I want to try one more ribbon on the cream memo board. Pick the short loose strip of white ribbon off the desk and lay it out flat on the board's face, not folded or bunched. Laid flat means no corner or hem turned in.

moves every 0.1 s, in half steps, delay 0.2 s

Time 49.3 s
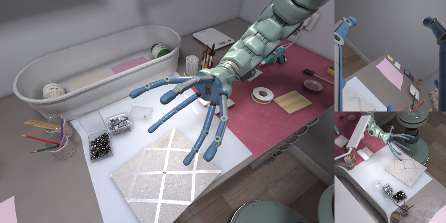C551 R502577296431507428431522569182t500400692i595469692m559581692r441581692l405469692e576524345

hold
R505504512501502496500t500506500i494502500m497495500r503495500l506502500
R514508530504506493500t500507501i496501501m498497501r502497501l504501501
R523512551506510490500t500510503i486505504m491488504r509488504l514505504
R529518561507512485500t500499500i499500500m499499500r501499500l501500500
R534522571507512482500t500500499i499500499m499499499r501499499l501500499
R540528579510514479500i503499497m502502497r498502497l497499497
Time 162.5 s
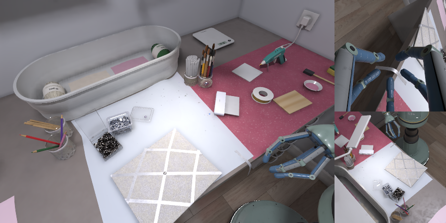C551 R580637299423559476459482589040t500474691i525492691m516521691r485521691l475492691e657543333

hold
hold
hold
hold
hold
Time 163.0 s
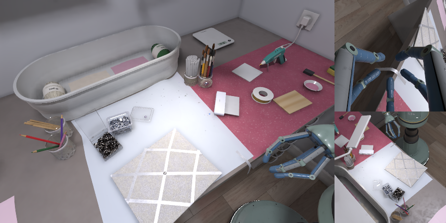C551 R580637299423559476459482589040t500474691i525492691m516521691r485521691l475492691e657543333

hold
hold
hold
hold
hold
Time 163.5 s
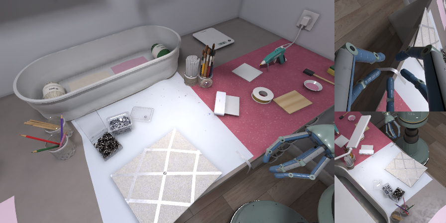C551 R580637299423559476459482589040t500474691i525492691m516521691r485521691l475492691e657543333

hold
hold
hold
hold
hold
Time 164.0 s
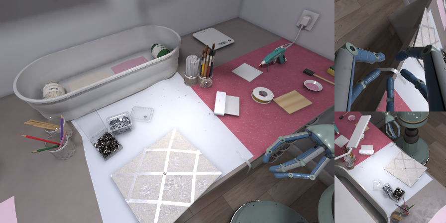C551 R580637299423559476459482589040t500474691i525492691m516521691r485521691l475492691e657543333

hold
hold
hold
hold
hold
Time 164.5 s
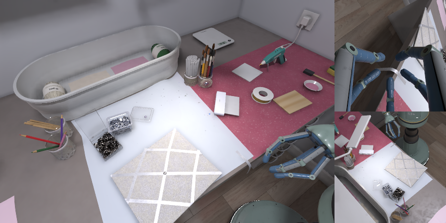C551 R580637299423559476459482589040t500474691i525492691m516521691r485521691l475492691e657543333

hold
hold
hold
hold
hold
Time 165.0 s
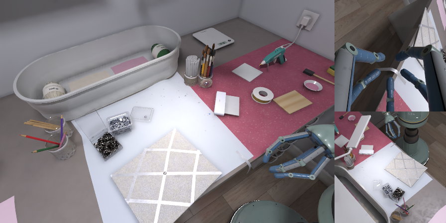C551 R580637299423559476459482589040t500474691i525492691m516521691r485521691l475492691e657543333

hold
hold
hold
hold
hold
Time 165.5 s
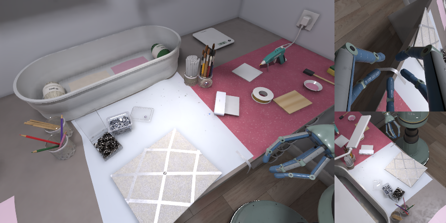C551 R580637299423559476459482589040t500474691i525492691m516521691r485521691l475492691e657543333

hold
hold
hold
hold
hold
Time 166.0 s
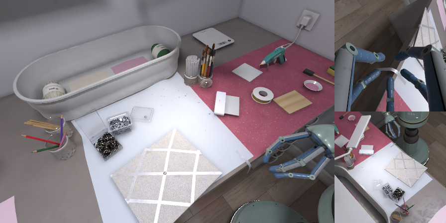C551 R580637299423559476459482589040t500474691i525492691m516521691r485521691l475492691e657543333

hold
hold
hold
hold
hold
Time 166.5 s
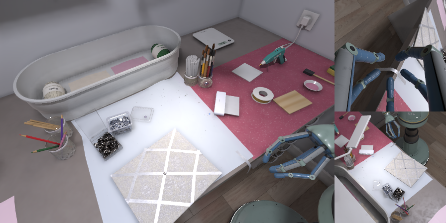C551 R580637299423559476459482589040t500474691i525492691m516521691r485521691l475492691e657543333

hold
hold
hold
hold
R490490505495500496500
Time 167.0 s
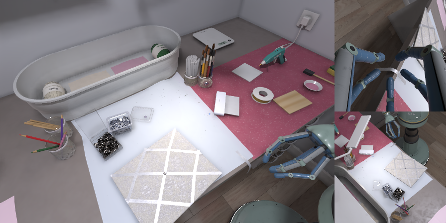C551 R580637299423559476459482589040t500474691i525492691m516521691r485521691l475492691e657543333

R480478514491502492500
R470478519488502487500
R465484523485502484500
R458488525481500482500
R455492525477500481500
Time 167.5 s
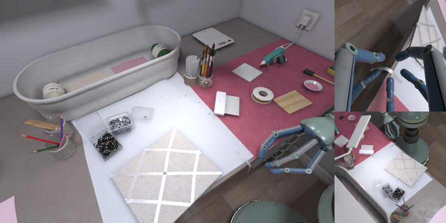C551 R575633303428564471459494591040t500474691i525492691m516521691r485521691l475492691e645534340

R455496525478502479500
R455502525481502482500
R456510521485502484500
R463516519488504487500
R476522513
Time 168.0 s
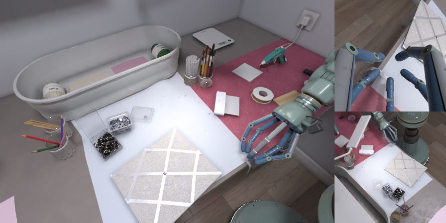C551 R564633308440569458460519589040t500474691i525492691m516521691r485521691l475492691e616527348

R488524505498502499500
R496520505
R500514503
R501508498
R500506500
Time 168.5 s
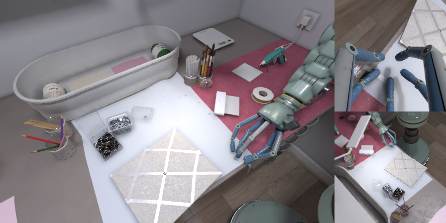C551 R560638310442569457461523589040t500474691i525492691m516521691r485521691l475492691e611532349

R499504504
R497504510
R493502518r499502501
R491502523
R489502528r498503501l498499501
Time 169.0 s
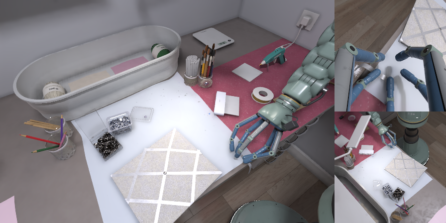C551 R560639312442569457461523589038t500474691i525492691m516521691r486519691l476492691e610532349

R491502529r497504501
R491502529l497499501
R491502526r496505502
R492504519r496506502
R494504516
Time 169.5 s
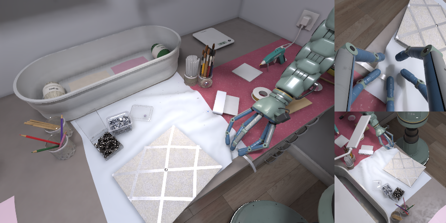C551 R557639318442569457461524589038t500473691i525492691m516521691r486519691l476492691e609532351

Rr495507502
hold
Rl496499501
Rr494508502l496499501
Rr494508503l496499502
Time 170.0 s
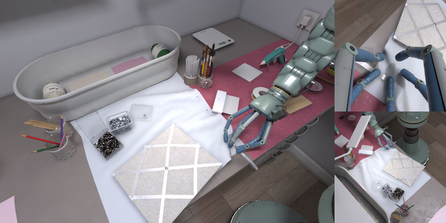C551 R557639320442569457461523589038t500473691i525492691m516521691r486519691l476492691e609532351

Rr494509503
Rr493509503
hold
Rr493510502l495498501
hold
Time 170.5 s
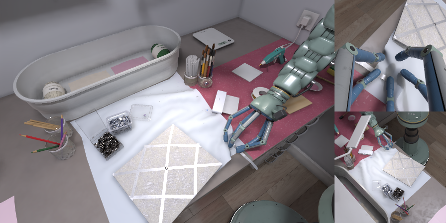C551 R557639320442569457461523589038t500473691i525492691m516521691r486519691l476492692e609532351

Rr492511503
hold
Rl495498502
Rr491512503
hold
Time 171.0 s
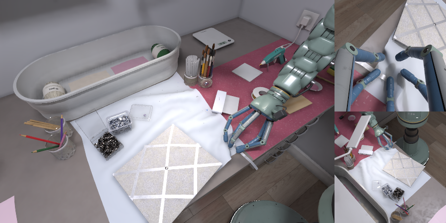C551 R557639320442569457461523589039t500473691i525492691m516521691r486519691l476492691e609532351

hold
Rr491513503l494498501
hold
hold
Rr490514504l494498502
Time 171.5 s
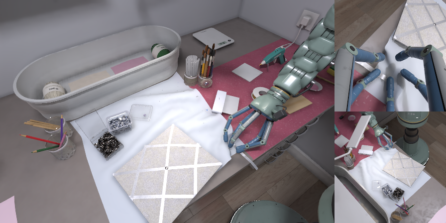C551 R557639320442569457461523589039t500473691i525492691m516521691r486520691l476492691e609532351

hold
R499502504
R498500506r489514504
R498496506l494498501
R499492504
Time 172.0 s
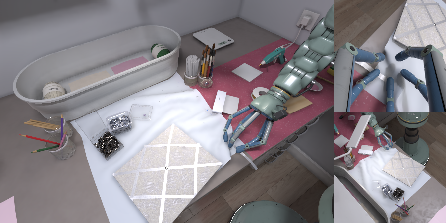C551 R557638320442569457461523589040t500473691i525492691m516521691r485521692l474491692e609532351

R500490503l499500500
R500488503l504501499
R510484495502502501500r497504500l505502498
R521480481505506504500r500500499l504501499
R540484466506512508500r503496498
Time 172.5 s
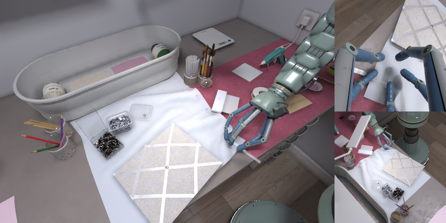C551 R557635320442570458462522590049t500473691i525492691m516521691r476532695l473491692e609528351

R554490454509518511500r503496498
R567498446512522510500t500503500i497501500m498497500r505493498l504501500
R569506441514522512500r505494499e658542440
R565518442512520513500r504495499e656558425
R558528450511518512500t500501500r503495500e638568415
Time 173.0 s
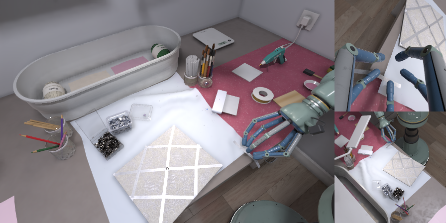C551 R571633309429567478478509597040t500476691i523493691m514519691r482525692l477493692e641532340

R542532463509514508500r503496500e595560428
R528534479505508504500t500501499i498501499m499498499r501498499l502501499e546544461
R513526490t500500501i500500501m500501500r502498500l499500500
R503512497t500500501
R500502497i501500501l499500501
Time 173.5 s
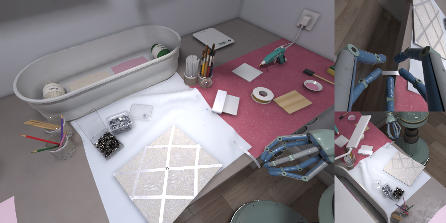C551 R580641301422563491489501599034t500477691i521493691m513518691r486520691l479493691e663546325

hold
hold
hold
hold
hold
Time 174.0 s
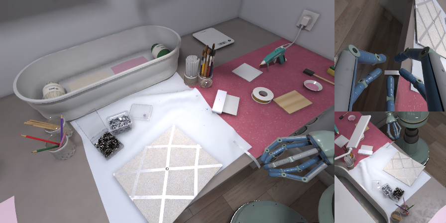C551 R580641301423563490488501599034t500477692i522493692m514519691r486519692l478493692e663546325

hold
hold
hold
hold
hold
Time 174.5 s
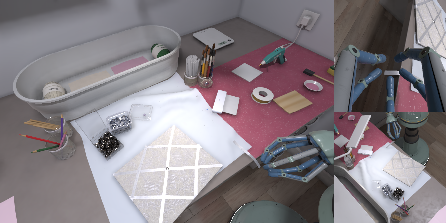C551 R580641301423563490488501599034t500477692i522493692m514519691r486519692l478493692e663546325

hold
hold
hold
hold
hold
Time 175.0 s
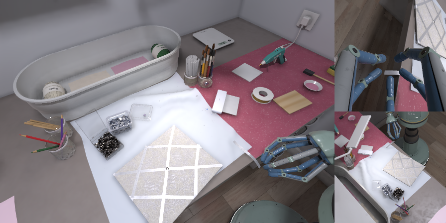C551 R580641301423563490488501599034t500477692i522493692m514519691r486519692l478493692e663546325

hold
hold
hold
hold
hold
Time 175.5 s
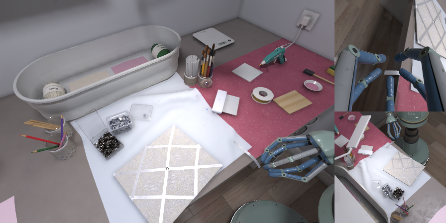C551 R580641301423563490488501599034t500477692i522493692m514519691r486519692l478493692e663546325

hold
hold
hold
hold
hold
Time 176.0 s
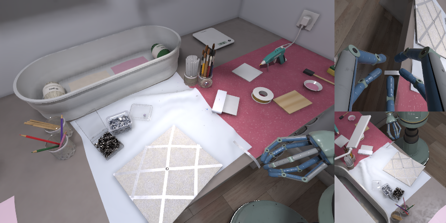C551 R580641301423563490488501599034t500477692i522493692m514519691r486519692l478493692e663546325

hold
hold
hold
hold
hold
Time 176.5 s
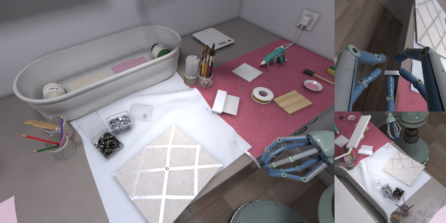C551 R580641301423563490488501599034t500477692i522493692m514519691r486519692l478493692e663546325

hold
hold
hold
hold
hold
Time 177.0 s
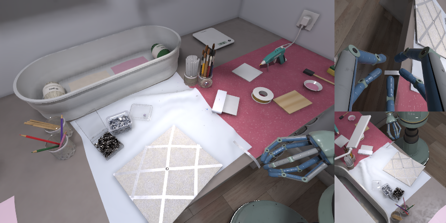C551 R580641301423563490488501599034t500477692i522493692m514519691r486519692l478493692e663546325

hold
hold
hold
hold
hold
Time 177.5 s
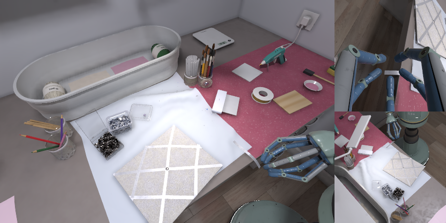C551 R580641301423563490488501599034t500477692i522493692m514519691r486519692l478493692e663546325

hold
hold
hold
R502502501500502500500
R509504502496506499500
